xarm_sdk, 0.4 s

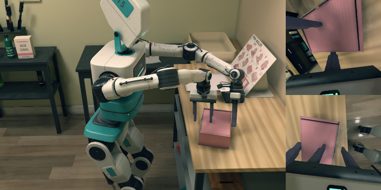R 480 4 87, 6 1 -100, -100 -1 -6, 69. L 637 23 69, 7 -46 -88, 8 88 -46, 0. Base. Camera 563 -1318 1031, -25 82 -52, 96 28 -3
right.set_servo_cartesian([479.8, 4.5, 87.1, -176.3, 0.2, -89.2])
right.set_gripper_position(455)
left.set_servo_cartesian([637.0, 23.0, 68.7, -152.5, 5.5, 177.8])
left.set_gripper_position(0)
base.move(0.0, 0.0, 0.0)

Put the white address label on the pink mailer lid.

right.set_servo_cartesian([478.9, 1.2, 115.0, -177.0, 0.2, -89.1])
right.set_gripper_position(453)
left.set_servo_cartesian([639.9, 40.5, 86.8, -156.3, 9.2, 173.0])
left.set_gripper_position(199)
base.move(0.0, -0.1, 0.0)
